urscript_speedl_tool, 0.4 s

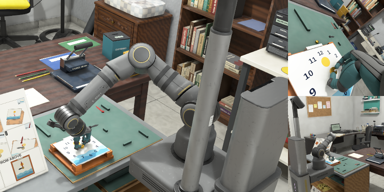R -131 929 1225, 0 100 1, 52 0 86, 7, tips 15 25 91, 15 51 92, 5 37 54. Base. Camera 974, 5 49 87, 99 -10 0

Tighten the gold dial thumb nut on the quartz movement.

speedl(in_tool([-0.001, -0.002, 0.000, 0.00, -0.02, 0.56]), a=5)
rq_move(255)
set_thumb([0.000, 0.000, 0.000])
set_index([0.000, 0.000, 0.000])
set_middle([0.000, 0.000, 0.000])
set_base([0.000, 0.000, 0.000])
